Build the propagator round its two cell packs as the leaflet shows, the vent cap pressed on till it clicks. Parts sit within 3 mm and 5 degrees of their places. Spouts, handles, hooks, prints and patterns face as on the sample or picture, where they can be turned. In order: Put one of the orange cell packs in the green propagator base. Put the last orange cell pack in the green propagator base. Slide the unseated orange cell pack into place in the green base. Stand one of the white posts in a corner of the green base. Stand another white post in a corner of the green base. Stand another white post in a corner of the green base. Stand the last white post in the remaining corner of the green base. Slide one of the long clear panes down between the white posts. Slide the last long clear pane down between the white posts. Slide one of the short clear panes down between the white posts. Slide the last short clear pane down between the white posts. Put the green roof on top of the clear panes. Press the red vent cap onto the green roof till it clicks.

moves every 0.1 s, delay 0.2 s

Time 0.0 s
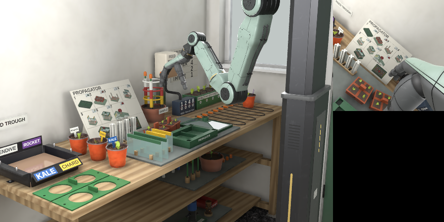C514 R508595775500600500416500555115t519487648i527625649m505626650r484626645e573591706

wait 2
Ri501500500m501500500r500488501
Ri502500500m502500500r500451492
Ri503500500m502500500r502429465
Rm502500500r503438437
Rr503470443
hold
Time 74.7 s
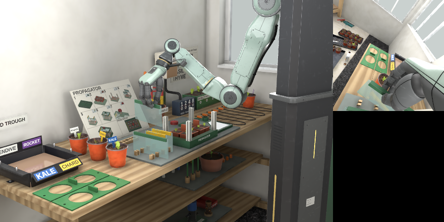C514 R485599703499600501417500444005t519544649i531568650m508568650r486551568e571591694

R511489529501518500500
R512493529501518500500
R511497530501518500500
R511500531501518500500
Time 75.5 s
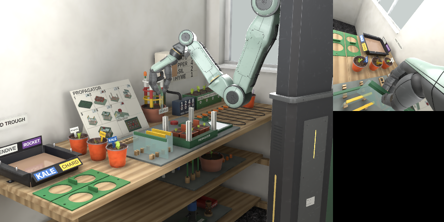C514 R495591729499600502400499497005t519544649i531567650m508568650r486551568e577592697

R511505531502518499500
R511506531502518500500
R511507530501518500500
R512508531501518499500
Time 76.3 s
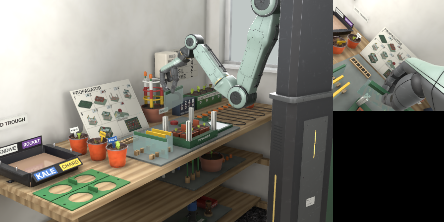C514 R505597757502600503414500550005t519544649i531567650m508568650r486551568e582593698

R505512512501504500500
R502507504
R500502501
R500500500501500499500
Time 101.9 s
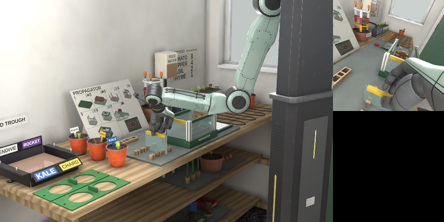C514 R488638718473594522562499579013t520539648i531571650m508572650r487548579e573593679

R500500500t500499500i499500500m500495500
Rt500503499i499498499m500499499
Rt501510497i499495498m500497498r500501498
Rt501518494i499491497m500495496r500500496
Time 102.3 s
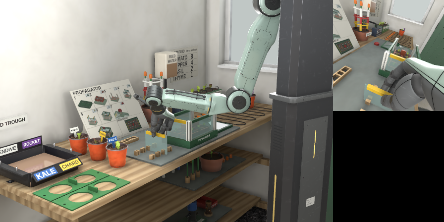C514 R488639718473594522562499579007t520541649i531567651m508567650r487548579e573593679

Rt501518494i498491497m500493496
Rm499492496r500500497
R500498500i498491497r500500497
R500492500r500500497
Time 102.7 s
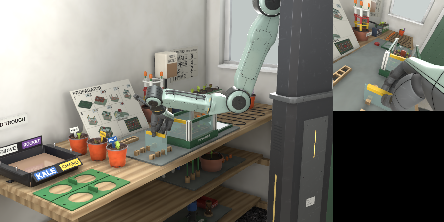C514 R488639718473594522562499579005t520543648i531566650m508567649r487548576e573593679

R500483500r500500497
R501471500500500501500m500493497r500501497
R501460501502500503500
R505455503507500507500t502517495r500501497
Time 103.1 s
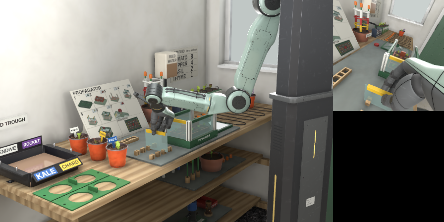C514 R488636718473594522562499579005t520542648i531566650m507567649r487548573e573593679

R509454506511500511500
R514457511513500514500
R518461516514500514500i498491496r500501498
R525466524513501514500
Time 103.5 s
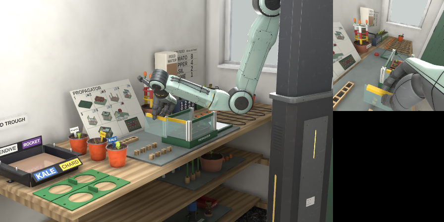C514 R490617720464589530562499579005t520543648i531566650m508567650r487550569e576594679

R530471531512501513500
R534479536511501510500
R536486539508500508500
R537492541
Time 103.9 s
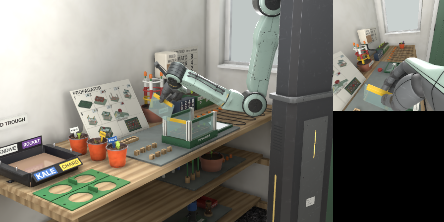C514 R499600731447573544562497578005t520543648i531566650m508567650r487551567e592596679

R537497542501501501500
R535500540498501497500
R533501538495501494500
R531502537493501492500
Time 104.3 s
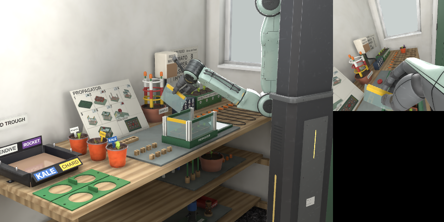C514 R515596749443566548562497578005t520543648i531566650m508567650r487551567e607597678

R529503537491501490500
R529503538489501488500
R529504538488501486500
R529506537488501486500
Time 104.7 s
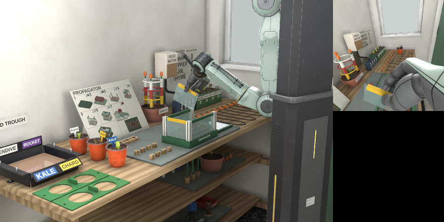C514 R529597765451577541562498578005t520543648i531566650m508567650r487551567e606597677

R528509536489501487500
R524511531491500490500
R516512520494500494500t503517494r500501500
R508510510
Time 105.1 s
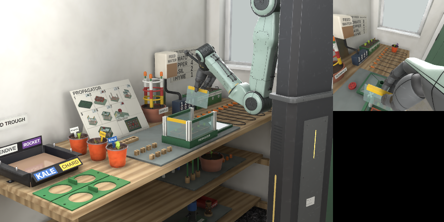C514 R542601780468591526562500578005t520543648i531566650m508567650r487551567e595596687

R502505503
hold
hold
R500500500500500499500
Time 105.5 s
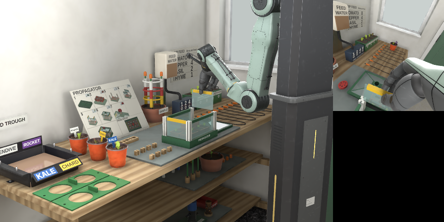C514 R547605786472594521562501578005t520543648i531566650m508567650r487552567e593596690

hold
hold
R500501500501501499500
R500502500501502499500
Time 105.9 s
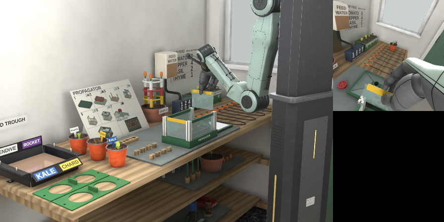C514 R547605786473594521562501578005t520543648i531566650m508567650r487552567e593596690

R499504499
R500506500
R500508500
R500508500
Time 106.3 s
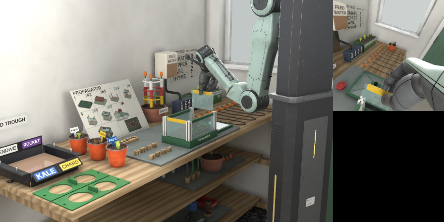C514 R546606786474594522564499577005t520543648i531566650m508567650r487552567e593596690

R500505499
hold
R500500500
hold
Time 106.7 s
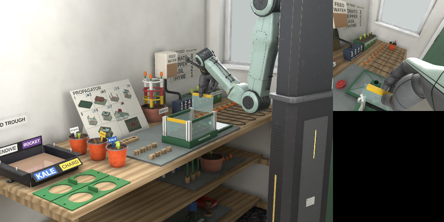C514 R546609786474594522564499577005t520543648i531566650m508567650r487552567e594596689

R500501500
R500505500
R500512500
R500520500
R500527500
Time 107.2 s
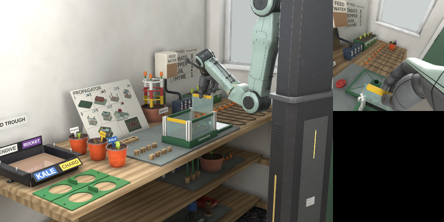C514 R546611786474594522564499577005t520543648i531566650m508567650r487552567e594596688

R500532500
R501532500
R500525500
R500518499
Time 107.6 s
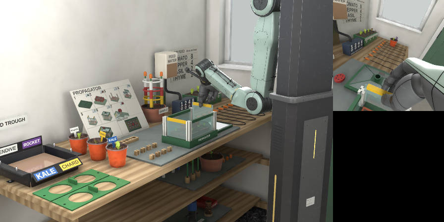C514 R546623786475594522564499577005t520543648i531566650m508567650r487552567e597597685

R500511499
R500505500
R500502500
hold
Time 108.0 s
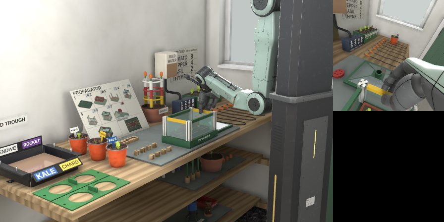C514 R546630786474594522564499577005t520543648i531566650m508567650r487552567e599597683

hold
R500501500t502508497i499495498m500496498
R500500500t500500501i500499500m500499500
Rt500499500i500501500m500501500
R500499500
R500494501t500500499i500502500m500502500
R500487502499500499500
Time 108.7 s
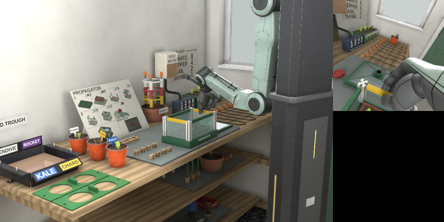C514 R546630786474594522564499577007t520541649i531567650m508568650r487552567e599597683

R501479508498500497500t500496500i500505500m500505500r500500501
R502476515497500496500t500493500i500508500m500507500r500498505
R504482525495500495500t500495500r500497508
R505492533494500494500t500501500i500502500m500501500r500497508
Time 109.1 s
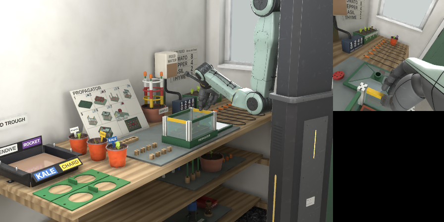C514 R547625787476595521564499577011t520540648i531569650m508570650r487552568e597597686

R506503541494499493500t500499500i499503500m500503500r500499507
R507513545494499492500t500496500i499505500m500506500
R507522543494500492500t499491500i500509500m500510500r500500503
R506529538494500492500t500489500i500511500m500511500
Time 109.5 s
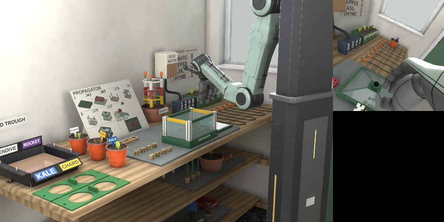C514 R549621801484598513563500578020t520537648i531575650m508575650r487548577e588594700

R505534528495499493500t500490500i500509500m500509500
R503536518496499494500i500506500
R501529509498500496500
R500518503500500498500
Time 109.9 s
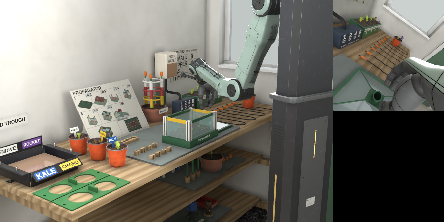C514 R552633817496600502562501578043t520525648i531587650m508588650r487548579e581588715

R499509499
R499503499
hold
hold
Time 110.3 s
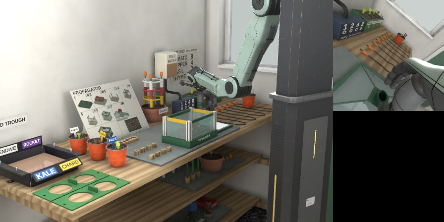C514 R553642819500600500562500578048t520522648i531590650m508590650r487548579e580587718

R500504500
R500508500t500502500i500498500m500498500
R500511499t500505500i500495500m500495500
R500512499i500495500m500495500
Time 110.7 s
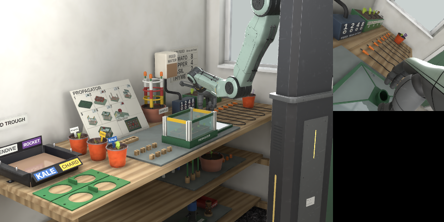C514 R553643819500600500562500578048t520522648i531590650m508590650r487548579e580587718

R500511500t500504500i500495500m500495500
R500508500t500503500i500495500m500495500
Rt500503500i500495500m500495500
R500501500t500503500i500495500m500495500
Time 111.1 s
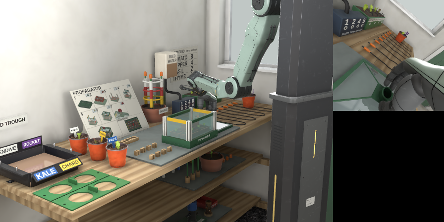C514 R553648819500600500562500578038t520527648i531584650m508584650r487548579e580587718

Rt500503500i500495500m500495500
Rt500503500i500495500m500495500
Rt500499500i500499500m500498500
Rt500506499i499497499m500498499r500500499
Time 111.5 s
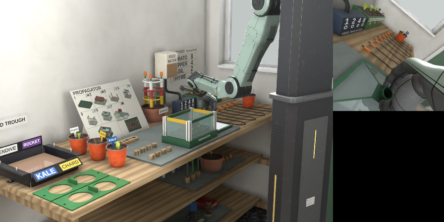C514 R553649819500600500562500578029t520530649i531578650m508578650r487548579e580587718

Rt501514497i499494498m500495497r500500497
Rt501520495i499491497m499492496r500500496
hold
Rt501519495i499491497m499491497r500500497
R500498500r500500497
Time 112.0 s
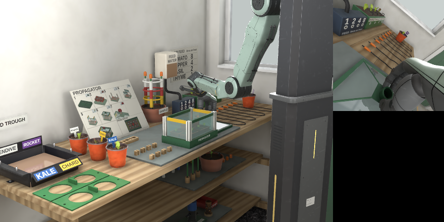C514 R553649819500600500562500578026t520532648i531577650m508577649r487548576e580587718

R500492500r500500497
R500483500r500501497
R500468500r500501497
R500454500500498500500
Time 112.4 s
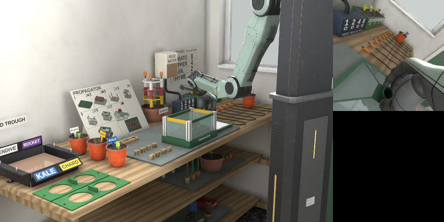C514 R553647819500600500562500578025t519532648i531576649m507576649r487548573e580587718

R500447499500494500500i498491498r500501497
R499446497499490500500
R498446495499486500500
R496448492500483500500t502518495r500502499
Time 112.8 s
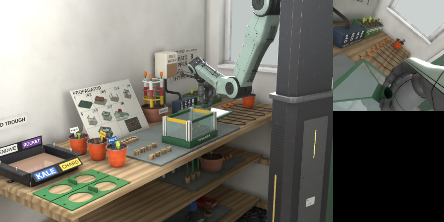C514 R553627819500600501557499582025t519532648i531577650m507576649r487550569e580587718

R495455488500481500500
R494461485499481500500
R492469481499481500500
R490476478500481500500
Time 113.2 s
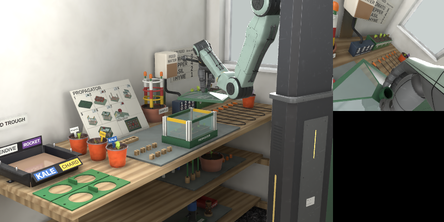C514 R551606815500600501534499594025t520532648i531577650m507576650r487552568e581587717

R489484476500481500500
R489490475499481500500
R489497474499481500500
R488503473499481500500
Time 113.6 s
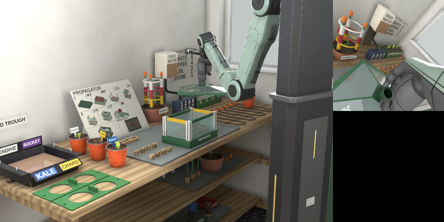C514 R546596805500600501506499600025t520532648i531577650m507576650r487552568e583589714

R488507473499481501500
R488510473500481501500
R488511473500481500500
R488512474499481500500
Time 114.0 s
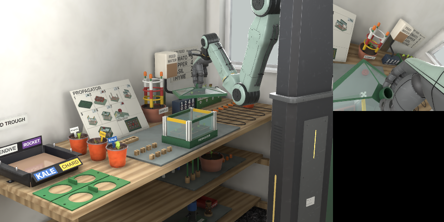C514 R541598793500600500476500597025t520532648i531577650m507576650r487552568e587592706

R489513474499481501500
R489513474500481501500
R489513473500481500500
R488513473499482500500
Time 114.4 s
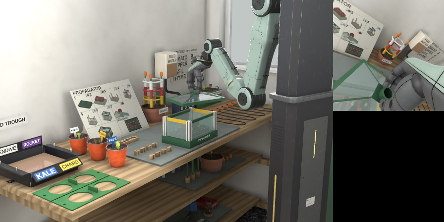C514 R536603781500600500449500586025t520532648i531577650m507576650r487552568e591595698

R488514473499482501500
R489516475500484501500
R491514480500489501500
R494511486499494500500
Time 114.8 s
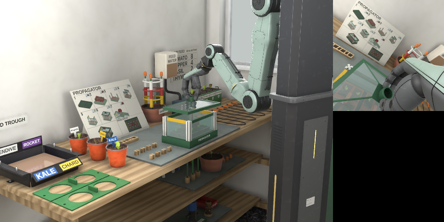C514 R531610769500600500427500569025t520532648i531577650m507576650r487552568e595596690

R498507493499497500500
hold
hold
hold
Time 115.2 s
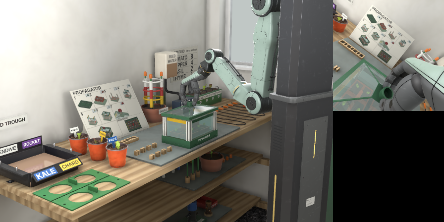C514 R529614764500600500421500562025t520532648i531577650m507576650r487552568e598597686

R500500500500500501500
R500502500500499502500
R500504500
R500505500
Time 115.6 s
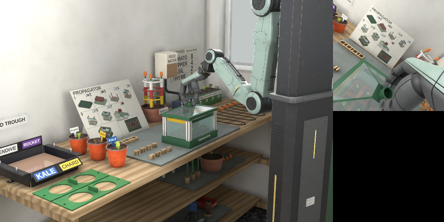C514 R529614764499600500421499562025t520532648i531577650m507576650r487552568e598597686

R500506500
R500507500
R500506500
R501504500
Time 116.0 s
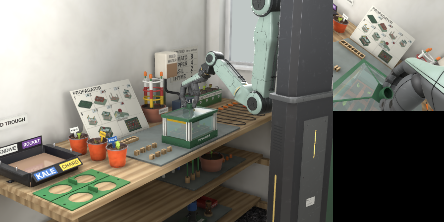C514 R529617764498600500421498561025t520532648i531577650m507576650r487552568e599597685

R500502500
R500501500
hold
hold
Rt500509498i499495499m500496499
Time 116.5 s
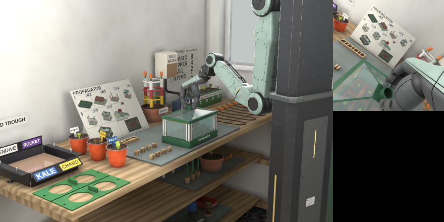C514 R529618764498600500421498561027t520532648i531577651m507577650r487552568e599597684

R500500500t500501500i500500501m500499500
Rt500499500i500501500m500501500
hold
Rt500499499i500501499m500501499
R500499500t500499500i500501500m500501500
R500492501t500495500i500505500m500506500r500500501
R499484503t500492500i500511499m500512500r500498505
R498477510t500492500i500510499r500497508
R495475520500501500500t500496500i500507500m501506500r500497508
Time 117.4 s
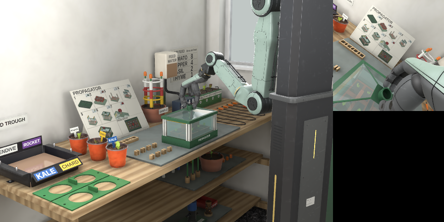C514 R529616765498600500421498561035t519528648i531581650m507581650r487552568e599597684

R491483533500503500500r500499506
R488494543500503499500t500499500i500502500m501501500r500500504
R487505549500503499500t500496500i500504500m500505500
R487514551500504500500i500504500
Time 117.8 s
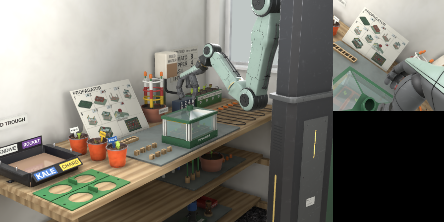C514 R526608775498600500423498563049t519522648i531590650m508590650r487549577e593595695

R487520550501504500500
R487523549501504500500
R488525548501504500500
R488527547501503500500
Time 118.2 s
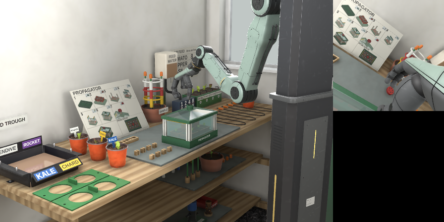C514 R520614797499600499426500567057t519518648i531594650m508595650r487549579e585591710

R488528544501503500500
R489527541502504500500
R491527535502504500500
R493528529
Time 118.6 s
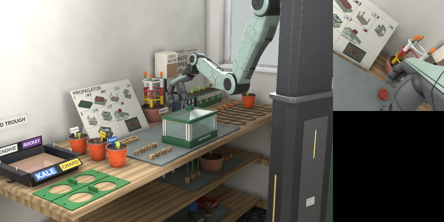C514 R514626818500600498429501571057t519518648i531594650m508595650r487549579e579584724

R493528526501502500500
R495528521501502500500
R496529515502502500500
R497531511
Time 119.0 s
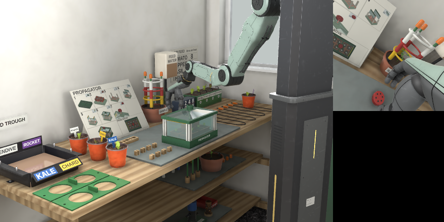C514 R511638831500600498432502573057t519518648i531594650m508595650r487549579e574576735

R498527507501501500500
R500522502
R500514499
R500506499
